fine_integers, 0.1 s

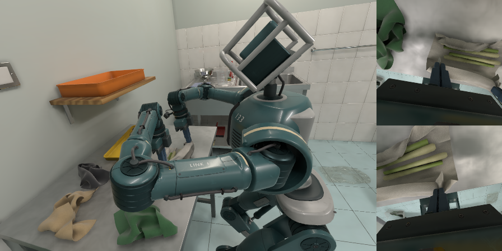R 353 -86 915, -17 1 -99, -2 -100 -1, 2. L 401 107 924, -5 0 -100, -1 -100 0, 2. Base. Camera 121 606 1330, 28 -86 -42, -96 -26 -10
35302,-8612,91463,-31170,272,2662,178,40061,10693,92388,-31363,140,714,200,0,0,0

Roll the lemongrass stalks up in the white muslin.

34056,-8521,91352,-31166,285,3354,286,38017,10826,92684,-31314,140,1395,292,5,9,1
